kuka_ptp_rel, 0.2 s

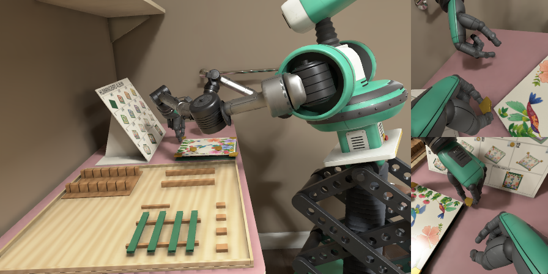R joints 69 12 -19 68 55 -103 6, 607 -94 56, -52 26 -81, 79 51 -35, 5, tips 15 32 125, 16 61 126, 6 44 74, -10 40 66, -22 39 60. L joints 87 17 -62 53 91 -69 -49, 673 28 27, 2 -4 -100, -26 96 -5, 11, tips 24 -29 125, 18 -64 125, 7 -45 63, -10 -43 56, -22 -42 51. Torso joints 144. Base. Camera -164 1113 385, 53 -81 -26, -84 -53 -7

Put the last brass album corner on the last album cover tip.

R: GRIP(5.5)
L: PTP_REL {A1 -1.10, A2 2.60, A3 -0.79, A4 5.44, A5 -3.19, A6 3.29, A7 8.60}
L: GRIP(0.0)
L: SET_index({index_x -0.1, index_y 1.9, index_z -0.8})
